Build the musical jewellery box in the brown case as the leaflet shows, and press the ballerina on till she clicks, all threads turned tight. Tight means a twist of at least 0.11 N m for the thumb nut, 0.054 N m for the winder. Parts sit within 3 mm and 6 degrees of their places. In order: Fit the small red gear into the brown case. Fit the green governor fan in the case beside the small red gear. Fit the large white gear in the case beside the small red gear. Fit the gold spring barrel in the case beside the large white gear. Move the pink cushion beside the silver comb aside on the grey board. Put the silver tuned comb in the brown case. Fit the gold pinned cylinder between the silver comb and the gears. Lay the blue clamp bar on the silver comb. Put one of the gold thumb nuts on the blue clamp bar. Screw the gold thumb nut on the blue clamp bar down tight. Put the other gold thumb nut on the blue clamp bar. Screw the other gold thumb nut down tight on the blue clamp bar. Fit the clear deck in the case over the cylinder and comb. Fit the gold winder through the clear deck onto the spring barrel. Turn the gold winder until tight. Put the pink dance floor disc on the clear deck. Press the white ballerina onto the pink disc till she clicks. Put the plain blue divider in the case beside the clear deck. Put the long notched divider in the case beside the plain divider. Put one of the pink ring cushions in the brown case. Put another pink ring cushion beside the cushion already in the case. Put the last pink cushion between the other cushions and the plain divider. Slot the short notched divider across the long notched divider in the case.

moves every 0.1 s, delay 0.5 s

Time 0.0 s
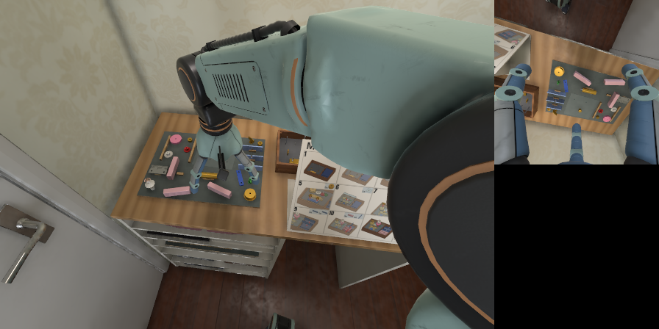C555 R488611326500600500407500536142t500418647i571541647m429541647e533515259

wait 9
R501500500
R505498501500502500500
R511495502500505500500t500501500i499499500m501499500
R522490503500510500500t500505502i494497503m506497503
R533486504500515500500t500502500i498499500m502499500
R542482505500519500500t500504501i495497502m505497502
R548479507500522500500t500501499i500500499m500500499
R551477507500523500500t500502501i497498501m503498501
R551478507500523499500t500500499i501500498m499500498
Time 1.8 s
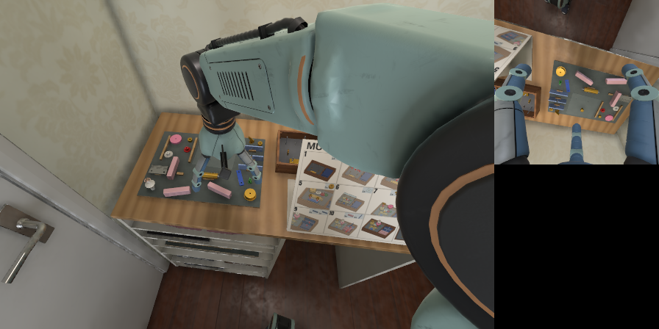C555 R492609326500600500409500541142t500419647i570540647m430540647e536514258

R547479507500521499500t500503501i497498501m503498501
R542482506500519499500t500501499i501501499m499501499
R534485505500516499500t500504500i496498501m504498501
R527488504500512499500t500499499i503502499m497502499
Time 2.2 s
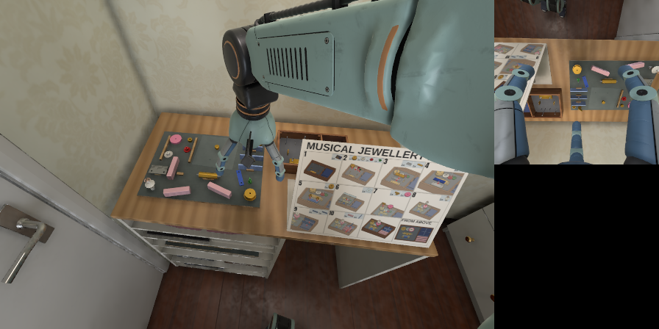C555 R508602329499600500422500563137t500423648i566538648m434538648e542511254

R518492502500508499500t500504501i495497501m505497501
R510495502500505500500t500498499i502501498m498501498
R505498501
Rt500497499
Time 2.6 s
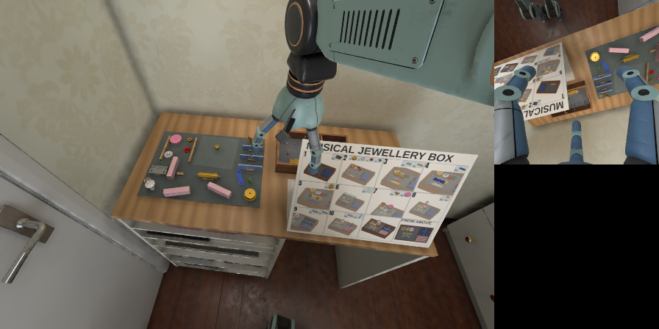C555 R530592331500600500449499586134t500425647i565537648m435537648e550508249

hold
Ri501501500m499501500
hold
B500503502
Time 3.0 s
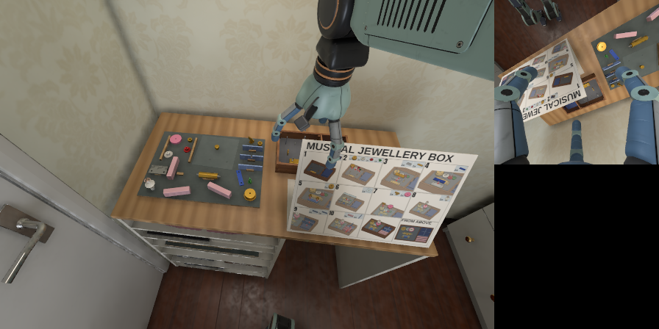C555 R537589332500600500458500591129t500427648i562536648m437536648e551508249

B500507504
B501512507
B501517510
B502522514
B502526516
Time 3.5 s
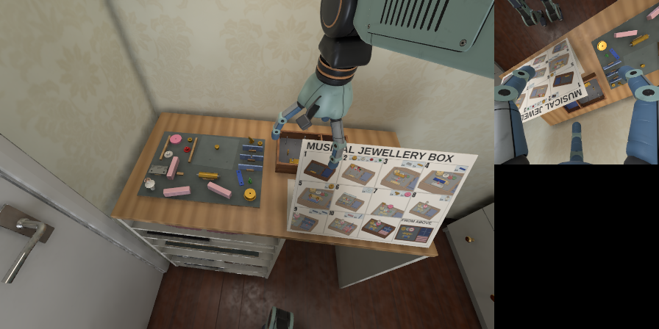C555 R537589332500600500458500591137t500424647i566538646m434538646e551508249

B502529518
B501532520
B502534521
B502536522
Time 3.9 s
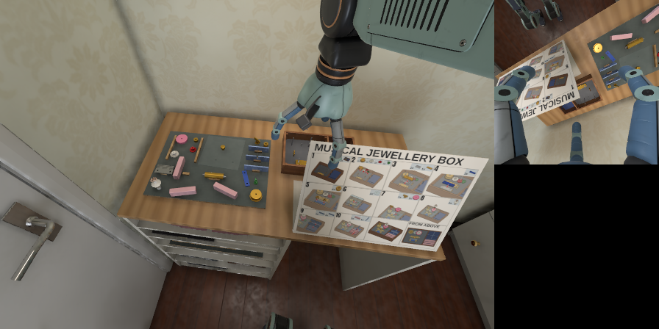C555 R537589332500600500458500591137t500424647i566538646m434538646e551508249

B502537523
B502537523
B502536522
B502535522
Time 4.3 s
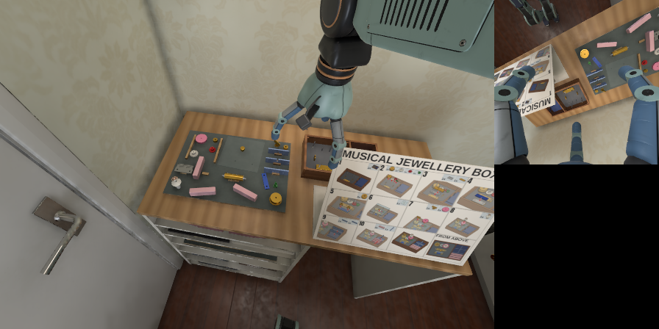C555 R537589332500600500458500591137t500424647i566538646m434538646e549508249

B502533521
B502531519
B501529517
B501525515
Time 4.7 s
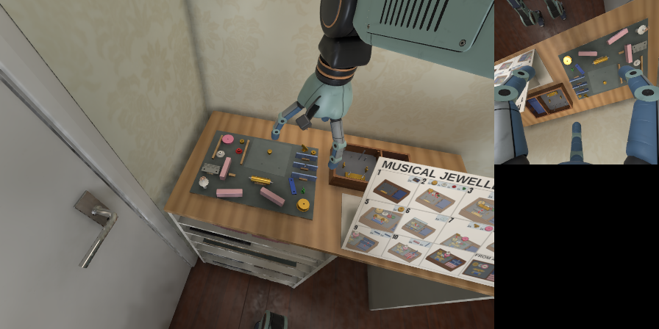C555 R537589332500600500458500591137t500424647i566538646m434538646e551508248

B501521513
B501516510
B501511507
B501506504
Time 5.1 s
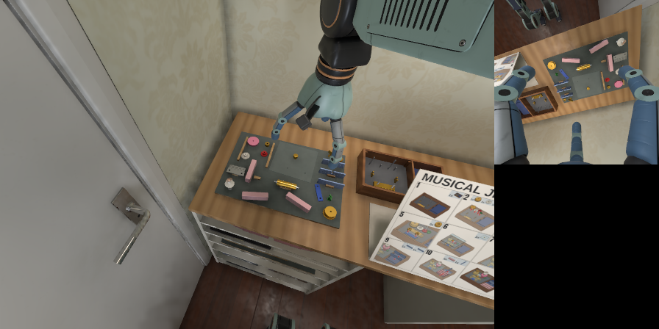C555 R537589332500600500458500591137t500424647i566538646m434538646e551508249

hold
hold
hold
hold
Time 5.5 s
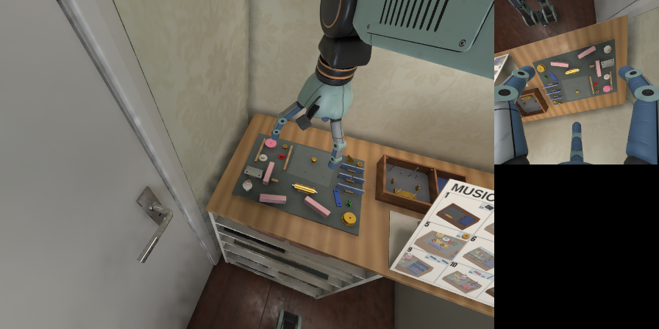C555 R537589332500600500458500591137t500424647i566538646m434538646e551508248

hold
R500501501t500501500i499499500m501499500
Rt500502500
R501503502t500505501i494496502m506496502
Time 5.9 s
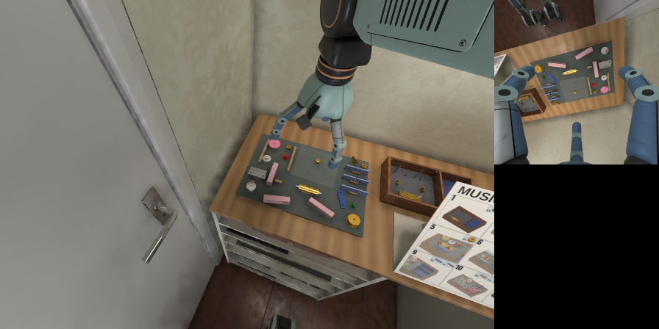C555 R537589332500600500458500591137t500424647i566538646m434538646e551508249

R501505503500501500500t500504500i496498500m504498500
R501506504t500503500i496498500m504498500
R502507505t500502499i498499499m502499499
R502508506500501500500t500502500i497498500m503498500
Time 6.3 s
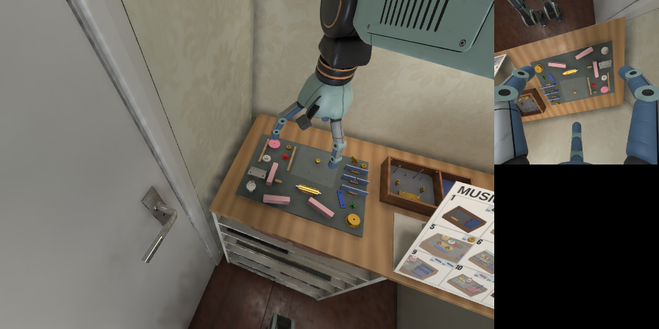C555 R537589333500600500458500591136t500424647i566538646m434538646e551508249

R502508506t500505500i496498500m504498500
R501508505500501500500t500503500i496498500m504498500
R501509505500501500500t500509500i496498500m504498500
R501509506t500502500i496498500m504498500
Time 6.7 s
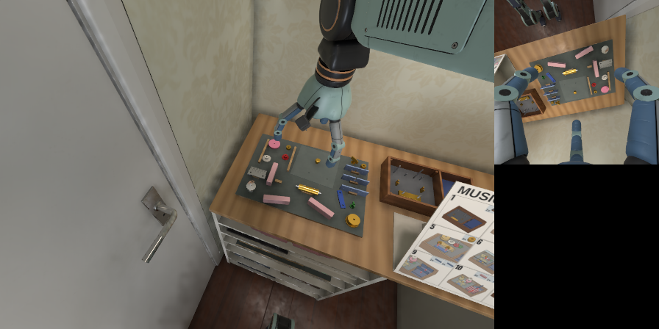C555 R538591334500600500459500591125t500429647i561535647m439535647e551509251

R502510507500501500500t500507500i496498500m504498500
R501510507t500506500i496498500m504498500
R501510507500501500500t500507500i496497500m504497500
R501511508501502500500t500506500i496497500m504497500
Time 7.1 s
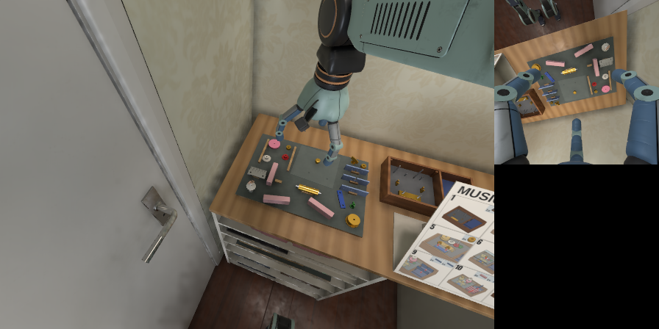C555 R538594336500600500460500592117t500433647i557533647m443533647e551510253

R501512509t500505500i496497500m504497500
R501512509500501500500t500505500i496498500m504498500
R501512509500502500500t500506500i496498500m504498500
R501514509t500505500i496498500m504498500
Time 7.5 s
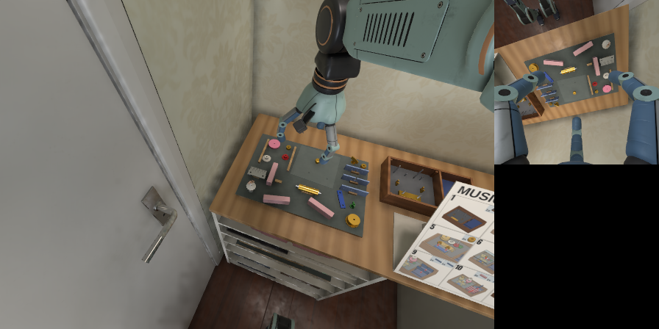C555 R539599339500600500462500592105t500441647i553531647m447531647e551512256

R501514510500502500500t500506500i491495500m509495500
R500515511i496497500m504498500
R500516512500502500500t500504500i492495500m508495500
R500518512t500505500i496497500m504497500
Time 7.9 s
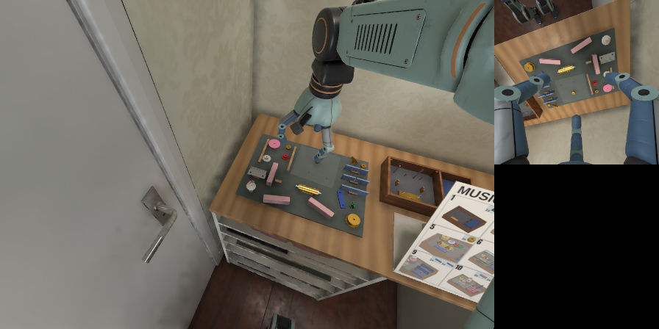C555 R539604342500600500463500593093t500447647i548528647m452528647e550514261

R500518513501502500500t500505500i496498500m504497500
R500520514501502500500t500505500i495498500m504498500
R500521515500503500500t500505500i495498500m505498500
R499523517500503500500t500505500i495497500m505498500
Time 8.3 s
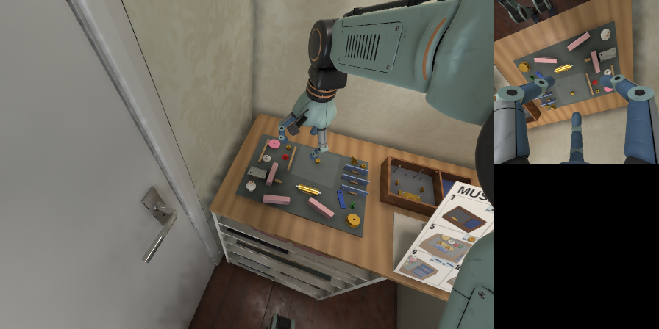C555 R540610347500600500466500594078t500454647i541524647m459524647e550517266

R499525518500503500500t500505500i496497500m505497500
R499527519501503500500t500505500i495497500m505497500
R499527520501503500500t500505500i495497500m505497500
R499527520501503500500t500505500i495497500m505497500
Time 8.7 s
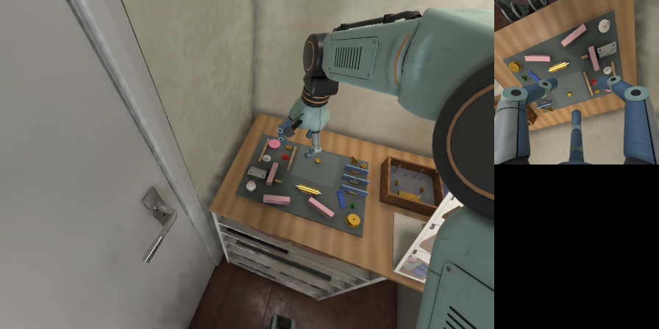C555 R540619353500600500469500595066t500460647i536521647m464521647e549524275

R499527520501503500500t500505500i495497500m505497500
R499527519500503500500t500505500i495497500m505497500
R499528519500503500500t500505500i495497500m505497500
R499527519501503500500t500505500i495497500m505497500
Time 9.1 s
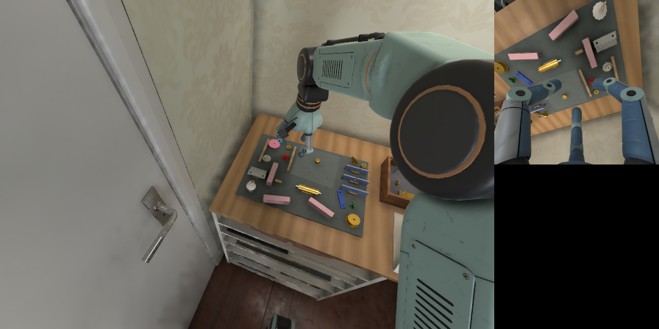C555 R540630361500600500474500597053t500467647i530517647m470518647e548533284

R499524518501503500500t500505500i495497500m505497500
R500520515501502500500t500504500i495497500m505497500
R500516511501502500500t500503499i496498498m504497498
R499511507t500502500i498499500m502498500
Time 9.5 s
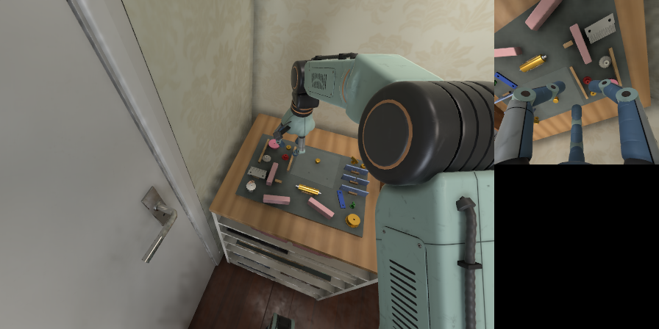C555 R539640369500600499478501597042t500472647i525514647m475515647e547541291

R499506505t500505498i494497497m506497497
Rt500509497i489494495m511494495
Rt500502499i498499499m502499499
Rt500497502i504502503m496502503
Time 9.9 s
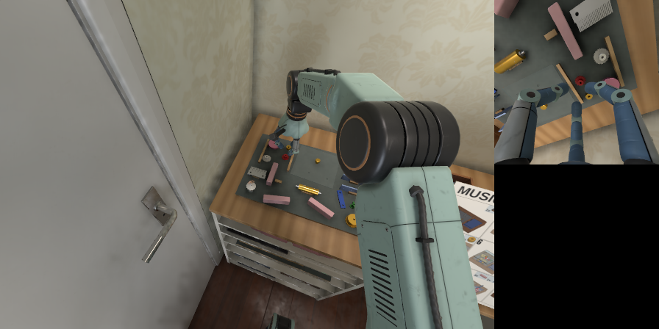C555 R539651376500600500482500598029t500478647i520511647m480511647e546553298

R500500500
R500501500i504502502m496502502
R500506500
R500513501t500499500
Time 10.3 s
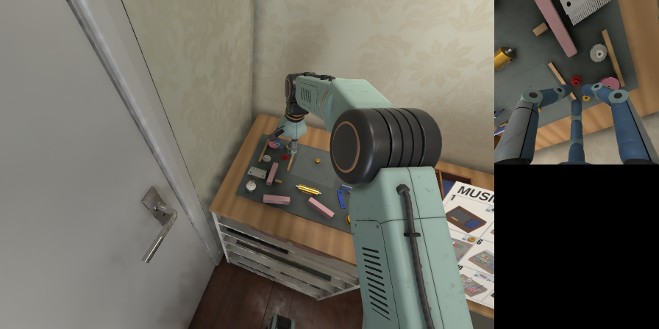C555 R539654379500600500483500599015t500484645i513508644m487508644e546556299

R501521501
R501525501
R500520501
R499513500
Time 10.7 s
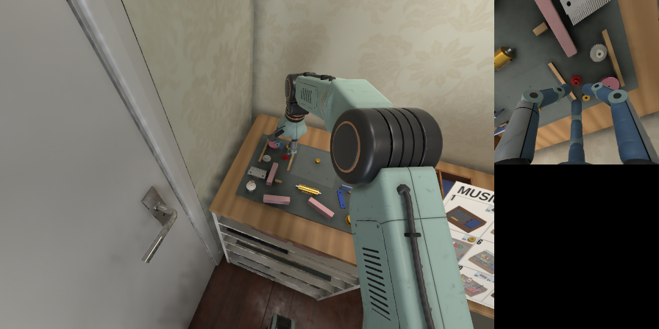C555 R539654379500600500483500599022t500481647i517510647m483509647e546557300

R500506500
hold
R500500500
Rt500505500i496498500m504498500
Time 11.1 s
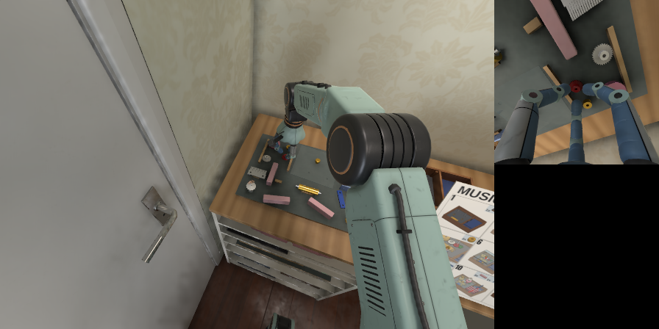C555 R539662379500600500483500599023t500480647i517510647m483510647e546561301

hold
Rt500505500i496498500m504498500
Rt500505500i496497500m505497500
Rt500505500i496497500
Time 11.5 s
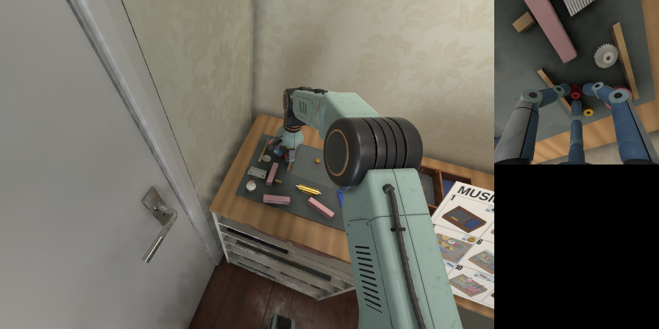C555 R539665379500600500483500599023t500480647i517510647m483510647e546563302

Rt500501500i495497500m501500500
Rt500502499i498499499m503498499
Rt500505497i494497496m507495496
Rt500508496i492496495m510494494
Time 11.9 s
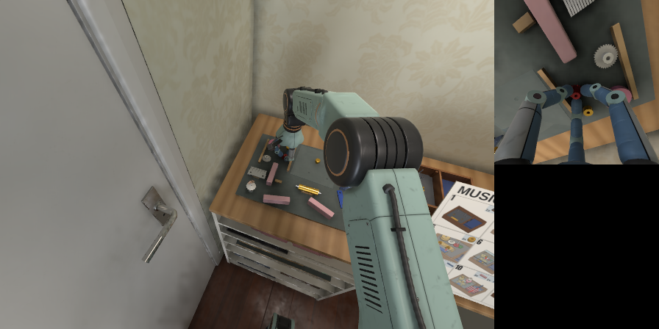C555 R539665379500600500483500599014t500485647i513508647m487508647e546563302

hold
Rt500506497m509495495
hold
hold
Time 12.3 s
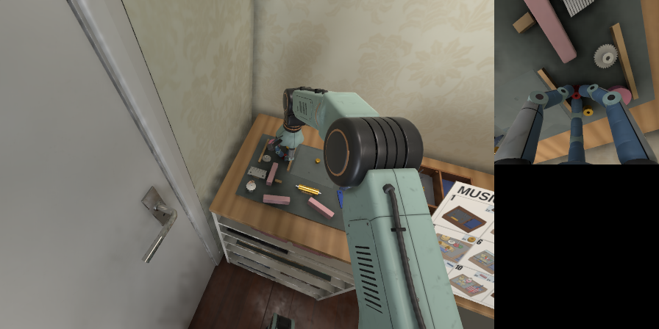C555 R539665379500600500483500599011t500487647i511506647m488507647e546563302

R500494500
R502488499
R510485497500496500500
R522485495500491500500
R536486492500485500500
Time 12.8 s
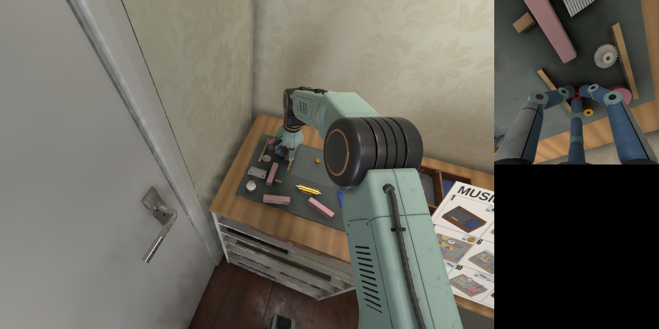C555 R539665379500600500483500599010t500488646i511507647m488507647e546563302

R548488490500480500500
R554490488499477500500i491495495m510495495
R557491486499475499500t500507497i490494494m511494494
R557492486500475499500i489494493m513493493
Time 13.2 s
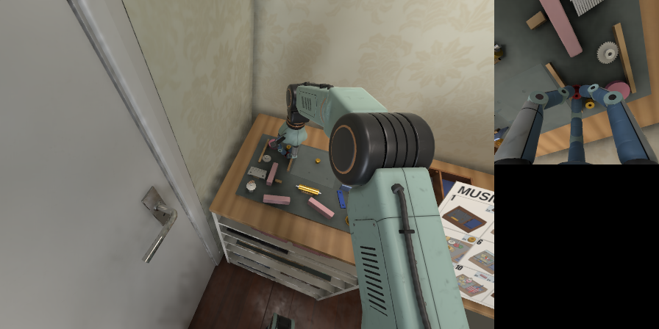C555 R542660378500600501479499598010t500488646i511507647m488507647e547560301

R557492487500475500500t500508496i488494493
R557493487500476500500
R557493487500476499500
R556492486500475499500
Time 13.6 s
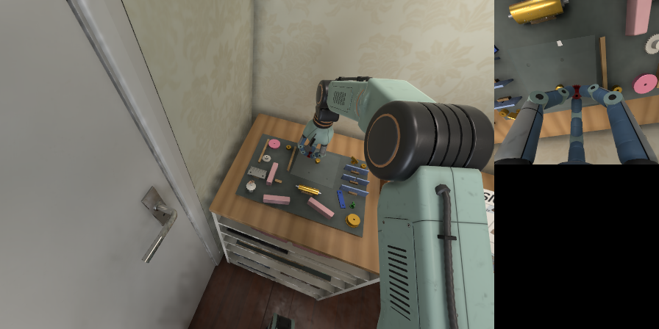C555 R562656373499600500450500587010t500488646i511507647m488507647e557553297

R557492486499475499500
R557493486499476499500
R557493487500475500500
R556493487500475500500
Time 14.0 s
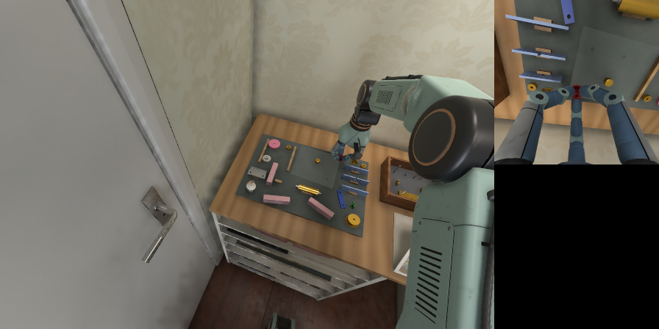C555 R587652367499600501423499563010t500488646i511507647m488507647e569548293

R557492487500476499500
R553493488500477499500
R548494488500479500500
R540495490500483500500t500507497i488493493m514494492
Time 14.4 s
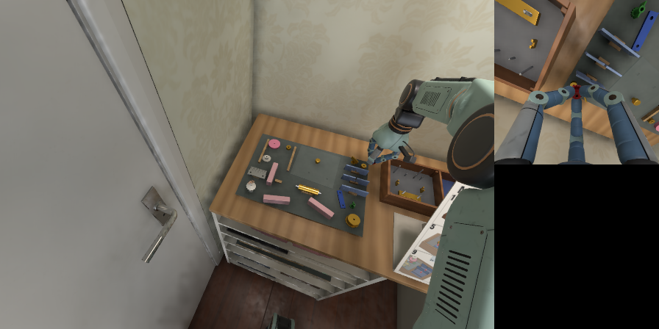C555 R614649360499600500404499526010t500488646i511507647m488507647e583549289

R532496492500486499500
R521497495500490499500t500506498i490494494m513495493
R512498497500495500500t500504498i491495495m511496494
R506499499500498500500
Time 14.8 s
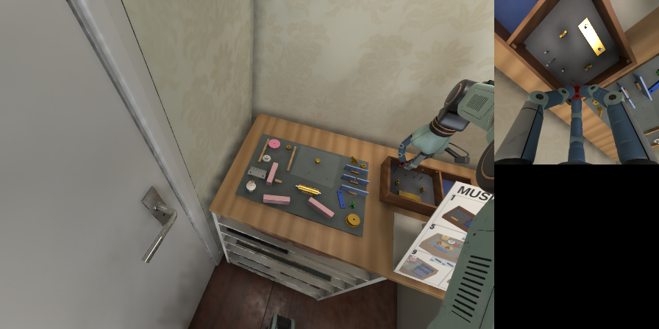C555 R635646356499600500400499496010t500488646i511507647m488507647e591552287

Rm510495495
R500501500500500499500t500505498i491496495
hold
hold
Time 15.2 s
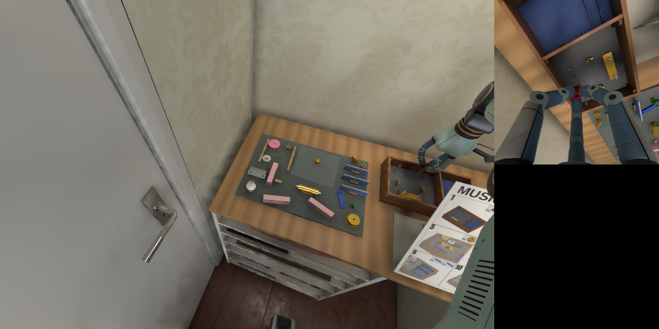C555 R647644353499600500403499477010t500488646i512506647m488507647e598557285

R499504502
R499508503499500500500
R500510503
R500508502
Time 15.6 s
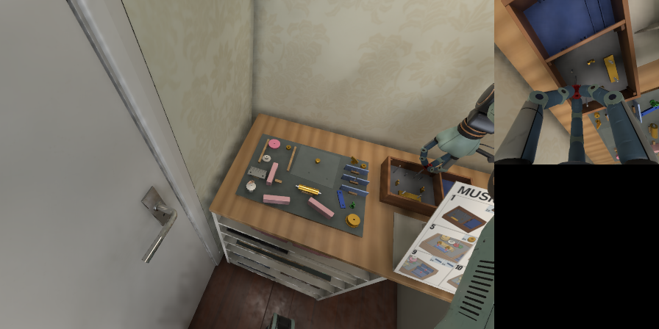C555 R648644352500600500403500476010t500488646i512506647m488507647e599557285

R500504500
hold
R500500500
hold
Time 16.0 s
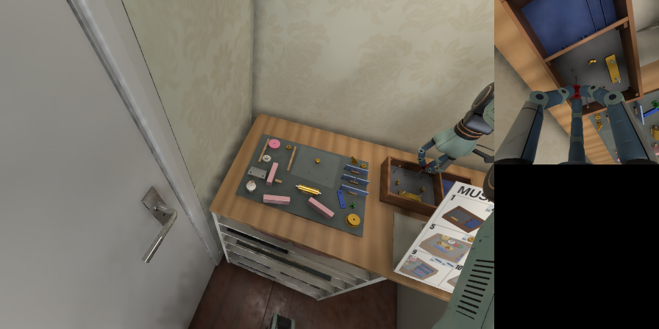C555 R648646353500600499403499476010t500488646i512506647m488507647e599559286

Rt500506497m509494495
R500501500
R500502500
R500503500
R500503500
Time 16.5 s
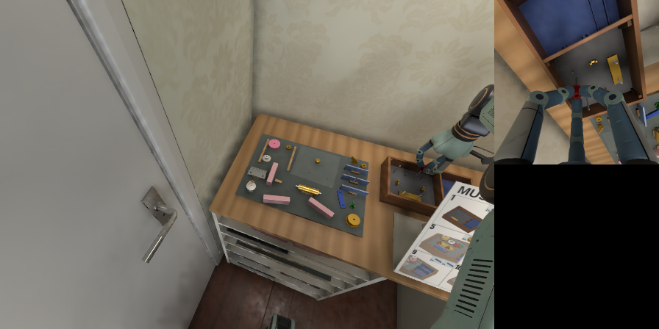C555 R648648353500600499403500476010t500488646i512506647m488507647e599561287

R500503500
R500503500
R500504500
R500505500
